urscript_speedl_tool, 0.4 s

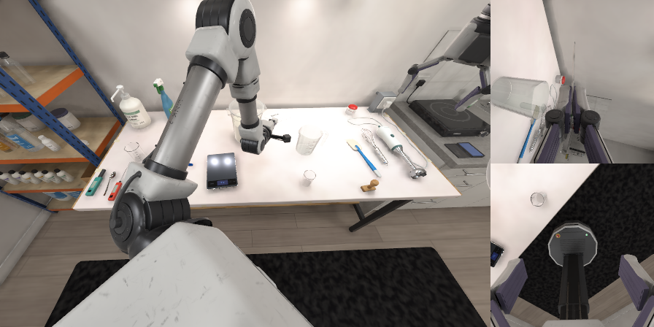R 417 208 346, 0 100 0, 73 0 -68, 96. L 125 456 584, 45 25 85, 10 -97 23, 1. Camera 737, 0 79 61, 100 0 0

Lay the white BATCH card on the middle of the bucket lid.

speedl(in_tool([0.000, 0.000, 0.000, 0.00, 0.00, 0.00]), a=5) # right
rq_move(0) # right
speedl(in_tool([0.214, 0.049, 0.100, 0.08, 0.68, -0.16]), a=5) # left
rq_move(254) # left
